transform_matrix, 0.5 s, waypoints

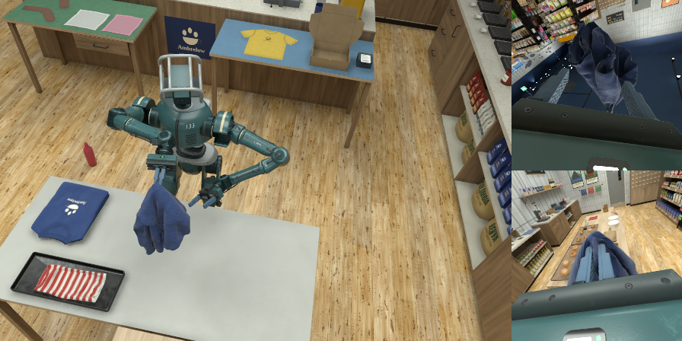R 625 98 1455, 98 16 -13, 16 -99 0, 7. L 461 193 1134, 90 -40 16, 27 81 51, 87. Base. Camera 1492 545 2618, -66 -7 -75, -18 98 7
right matrix: 0.125 0.157 0.980 0.625 0.019 -0.988 0.155 0.098 0.992 -0.001 -0.127 1.455; gripper: 0.007
left matrix: 0.334 0.274 0.902 0.461 0.420 0.813 -0.403 0.193 -0.844 0.514 0.156 1.134; gripper: 0.087
base: 0.000 0.000 0.000

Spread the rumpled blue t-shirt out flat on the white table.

right matrix: 0.122 0.117 0.986 0.637 0.013 -0.993 0.116 0.090 0.992 -0.001 -0.123 1.457; gripper: 0.006
left matrix: 0.263 0.270 0.926 0.484 0.168 0.933 -0.319 0.149 -0.950 0.240 0.200 1.141; gripper: 0.084
